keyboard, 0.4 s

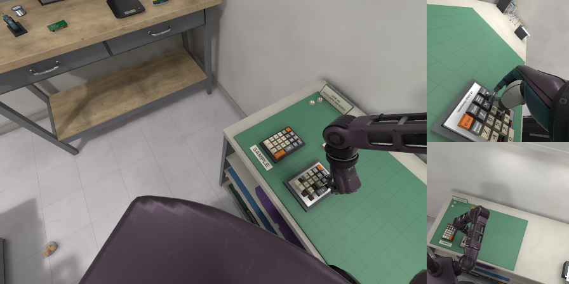R 355 527 130, 0 100 0, 49 0 -87, 4, tips 13 27 104, 13 51 105, 5 37 56, -8 35 50, -18 34 45. Base. Camera 586, 0 89 46, 100 0 0

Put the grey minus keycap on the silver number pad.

> a2 f5 w2 x4 thumb -1 -2 0
